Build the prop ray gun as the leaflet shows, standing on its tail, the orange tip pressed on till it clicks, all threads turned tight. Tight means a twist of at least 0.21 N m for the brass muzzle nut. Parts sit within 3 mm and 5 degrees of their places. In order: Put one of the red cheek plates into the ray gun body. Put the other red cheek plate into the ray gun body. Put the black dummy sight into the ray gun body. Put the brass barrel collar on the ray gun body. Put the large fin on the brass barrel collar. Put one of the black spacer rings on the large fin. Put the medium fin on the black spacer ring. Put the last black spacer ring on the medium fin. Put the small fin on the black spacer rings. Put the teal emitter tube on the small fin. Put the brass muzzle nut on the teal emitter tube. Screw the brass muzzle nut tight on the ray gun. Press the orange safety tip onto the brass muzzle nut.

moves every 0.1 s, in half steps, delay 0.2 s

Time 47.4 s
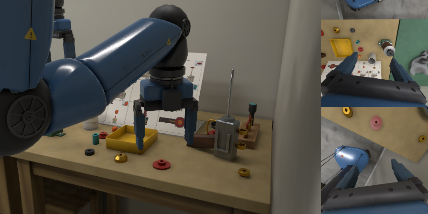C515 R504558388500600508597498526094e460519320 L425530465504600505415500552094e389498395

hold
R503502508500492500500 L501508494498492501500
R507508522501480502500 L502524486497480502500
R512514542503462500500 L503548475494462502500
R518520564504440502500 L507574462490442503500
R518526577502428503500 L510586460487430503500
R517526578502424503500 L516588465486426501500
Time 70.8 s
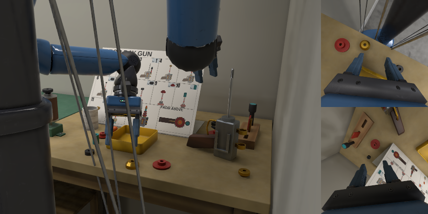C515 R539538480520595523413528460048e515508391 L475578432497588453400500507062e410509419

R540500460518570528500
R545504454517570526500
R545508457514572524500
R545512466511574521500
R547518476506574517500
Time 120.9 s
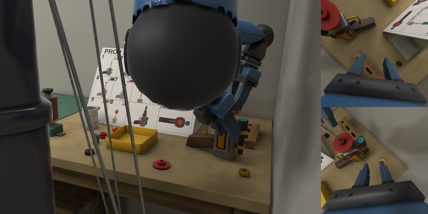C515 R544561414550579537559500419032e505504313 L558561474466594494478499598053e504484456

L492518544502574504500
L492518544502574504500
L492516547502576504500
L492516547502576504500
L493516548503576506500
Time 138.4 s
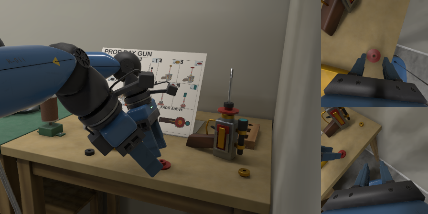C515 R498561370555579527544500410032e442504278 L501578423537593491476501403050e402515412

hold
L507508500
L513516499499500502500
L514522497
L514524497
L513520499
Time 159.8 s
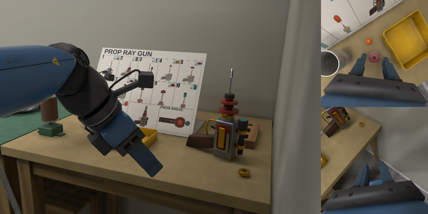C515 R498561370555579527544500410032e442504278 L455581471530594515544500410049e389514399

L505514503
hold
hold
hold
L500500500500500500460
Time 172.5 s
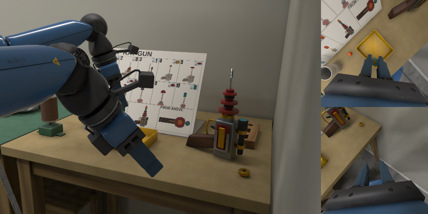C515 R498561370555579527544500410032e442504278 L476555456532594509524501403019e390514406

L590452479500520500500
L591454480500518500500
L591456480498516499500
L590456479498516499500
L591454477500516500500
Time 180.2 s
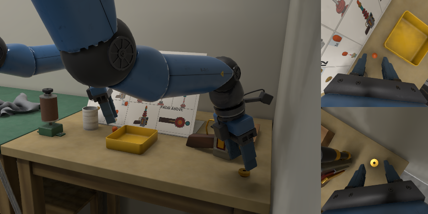C515 R553578411533594512535500406054e480507346 L462577483531595501502500400045e401515415

R515524507
R514528504
R509522504
R506514502500498500500
hold
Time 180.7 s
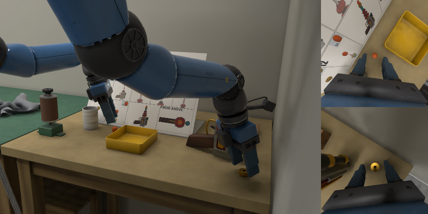C515 R555583413532594512535500406054e484504350 L462577483531595501502500400045e401515415

hold
R498500499
hold
R500500500500500500460
R500500500500500500460
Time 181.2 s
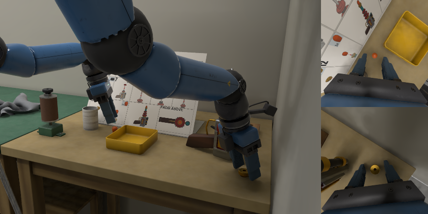C515 R556585413532594512536500407054e485503351 L462577483531595501502500400045e401515415

R500500500500500500460
hold
hold
R500498500500500500461
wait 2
R500498500
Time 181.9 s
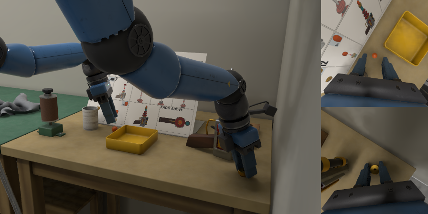C515 R556585413532594512536500407027e485503351 L462577483531595501502500400045e401515415

R500486500
R497468501
R493444503501498498500
R490424505504496498500
R485412509505494496500
R480408513503492495500
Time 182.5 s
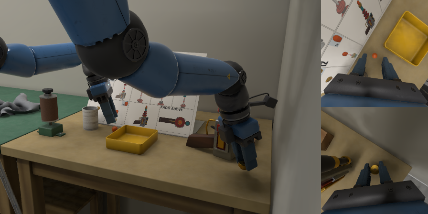C515 R556578413532594513537500407027e483505349 L462577483531595501502500400045e401515415

R480406516503492495500
R481406519506492494500
R483404520505490496500
R484406521503490495500
R485406526505492496500
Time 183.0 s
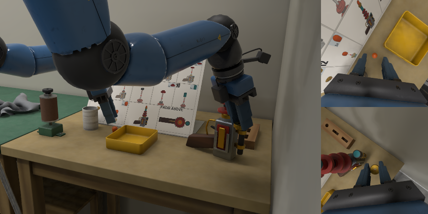C515 R551553417536591520543503410027e478508345 L462577483531595501502500400045e401515415

R489406531504492498500
R496412543500494500500
R499420554496494502500
R494436561491496506500
R489454562488498511500
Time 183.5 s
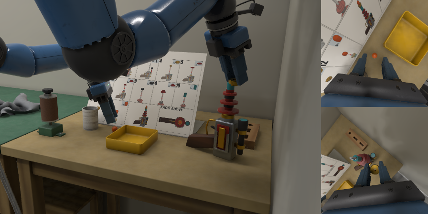C515 R548528425536590525550504414027e480505352 L462577482531595501502500400045e401515415

R490482546489500510500
R492508523494500506500
R496512507498500503500
hold
hold
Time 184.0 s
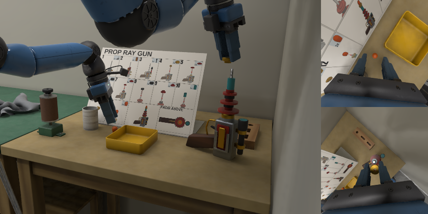C515 R546519438530594518552500414027e487495366 L462577483531595501502500400045e401515415

hold
R508500505
R515502510
R520504510
R519506507501500498500
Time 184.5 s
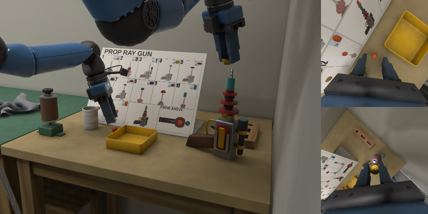C515 R546520438529594518552500414027e487494367 L462577482531595501502500400045e401515415

R511506505
R503508502
R500508500
R498510499
R500512500
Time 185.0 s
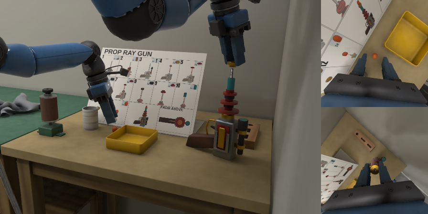C515 R550522440529594518552500414027e489493368 L462577483531595501502500400045e401515415

R500512500
R500512500
R500512500
R500512500
R498512499
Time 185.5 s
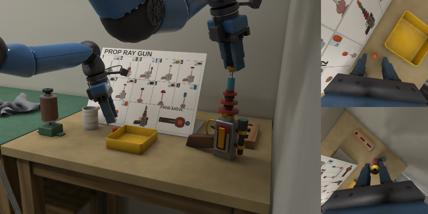C515 R550525440529594518552500414027e489493367 L462577483531595501502500400045e401515415

R498508499
hold
hold
hold
hold
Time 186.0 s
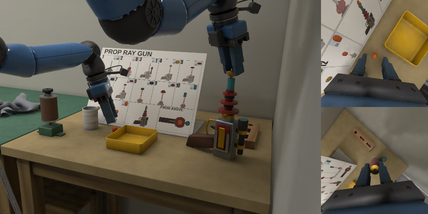C515 R550528440529594518552500414027e488494367 L462577483531595501502500400045e401515415

hold
R500498500500500500515 L500500500500500500507
hold
hold
L498498499
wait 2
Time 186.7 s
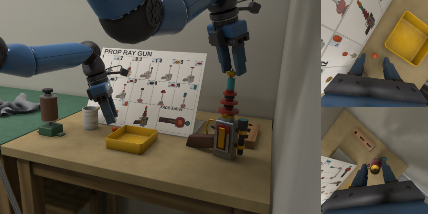C515 R550527440529594518552500414042e488494367 L462577483531595501502500400052e401515415

R501492498 L507494497500502500500
R501480498 L515484491500506500500
R502474494497498505500 L532472483499512502500
R504476483490496515500 L556462472497520501500
R504482483486492522500 L576464463498526499500
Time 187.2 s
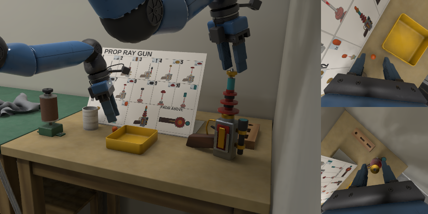C515 R550525440529594518552500414042e488493367 L464574481531595500498500400052e401515415

R501494491484488525500 L586474458498530499500
R494498501483486522500 L591486459498530499500
R489498510484486521500 L593498460498530499500
R486500510486488517500 L591504461497530498500
R490498505492492512500 L591506461497530498500
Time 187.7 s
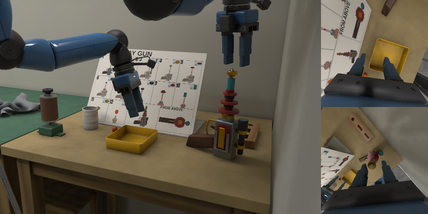C515 R550522438509599506560499420042e496485373 L486568471529595491473499404052e409514421

R494498501496496507500 L593506462499530497500
L596502465499528497500
L595500471500526496500
L590500479500526496500
L571506486500520496500
